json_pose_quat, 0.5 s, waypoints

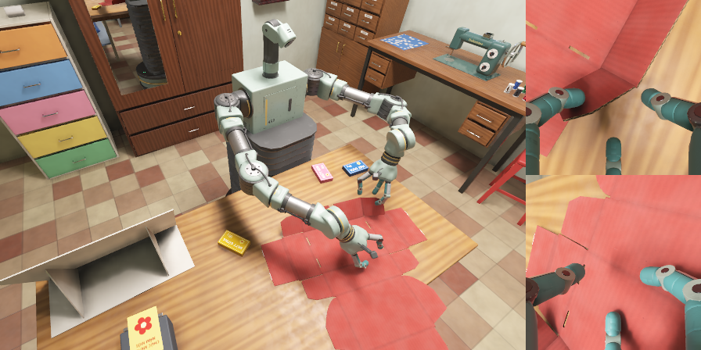R 727 -55 30, 31 58 -76, -34 -68 -66, 64, tips 0 -41 146, 32 21 146, -35 20 146. L 575 108 68, 8 -30 -95, -72 -68 16, 66, tips 0 41 146, 36 -21 146, -36 -21 147. Base. Camera 942 -610 876, -59 37 -71, 53 85 1
{"right": {"position": [0.727, -0.055, 0.030], "rotation": [0.338, -0.911, 0.219, -0.091], "gripper": 0.064, "thumb": [0.000, -0.041, 0.146], "index": [0.032, 0.021, 0.146], "middle": [-0.035, 0.020, 0.146]}, "left": {"position": [0.575, 0.108, 0.068], "rotation": [0.125, 0.911, -0.380, 0.095], "gripper": 0.066, "thumb": [0.000, 0.041, 0.146], "index": [0.036, -0.021, 0.146], "middle": [-0.036, -0.021, 0.147]}, "base": [0.000, 0.000, 0.000]}

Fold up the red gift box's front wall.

{"right": {"position": [0.722, -0.054, 0.009], "rotation": [0.333, -0.913, 0.221, -0.082], "gripper": 0.097, "thumb": [0.000, -0.041, 0.147], "index": [0.037, 0.037, 0.147], "middle": [-0.062, 0.045, 0.144]}, "left": {"position": [0.547, 0.134, 0.036], "rotation": [0.125, 0.912, -0.380, 0.096], "gripper": 0.067, "index": [0.036, -0.021, 0.147], "middle": [-0.036, -0.020, 0.147]}}
